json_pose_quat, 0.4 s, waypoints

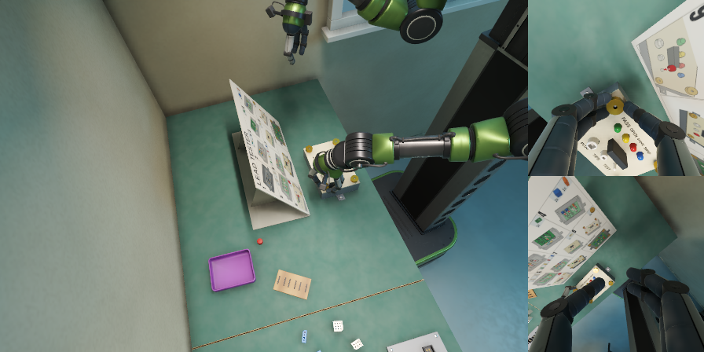R 393 -332 347, 0 0 -100, -74 -68 0, 29, tips 0 -24 145, 12 23 146, -12 23 147. L 430 -33 66, 0 0 -100, 69 -72 0, 16, tips 0 18 146, 12 -15 147, -12 -15 147. Base. Camera 724 365 926, -13 -51 -85, -92 38 -9
{"right": {"position": [0.393, -0.332, 0.347], "rotation": [0.000, -0.915, 0.402, 0.002], "gripper": 0.029, "thumb": [0.000, -0.024, 0.145], "index": [0.012, 0.023, 0.146], "middle": [-0.012, 0.023, 0.147]}, "left": {"position": [0.430, -0.033, 0.066], "rotation": [0.000, 0.928, 0.373, 0.000], "gripper": 0.016, "thumb": [0.000, 0.018, 0.146], "index": [0.012, -0.015, 0.147], "middle": [-0.012, -0.015, 0.147]}, "base": [0.000, 0.000, 0.000]}

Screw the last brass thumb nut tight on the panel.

{"right": {"position": [0.393, -0.331, 0.347], "thumb": [0.000, -0.024, 0.146], "index": [0.012, 0.023, 0.147], "middle": [-0.012, 0.022, 0.147]}, "left": {"rotation": [-0.003, 0.996, 0.086, 0.001], "gripper": 0.000, "thumb": [0.000, 0.002, 0.139], "index": [0.012, -0.003, 0.141], "middle": [-0.012, -0.004, 0.142]}}
